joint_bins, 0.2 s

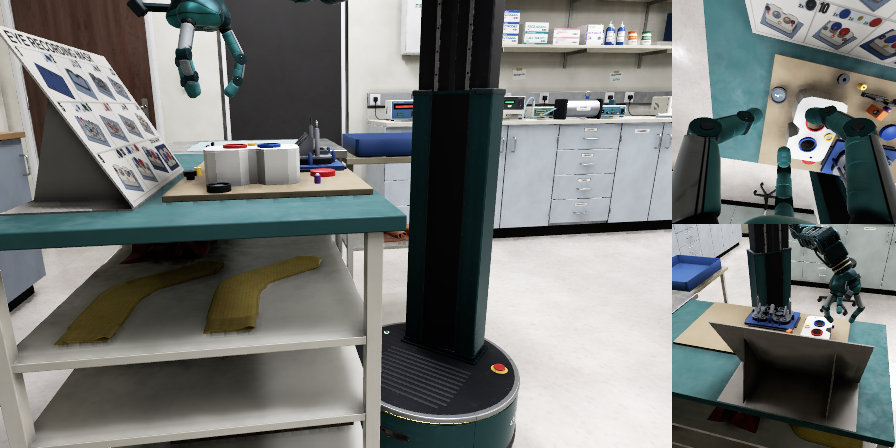R joints 17 48 52 28 -71 134, 657 -129 1044, 0 1 -100, -90 -45 0, 58, tips 0 -37 153, 32 19 153, -33 19 153. Torso joints 835. Base. Camera 1155 508 1014, -78 -58 -26, -59 80 -1

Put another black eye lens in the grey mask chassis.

128 128 129 128 127 128 101 128 128 128 128 128 128 128 128 128 122 128 128 128
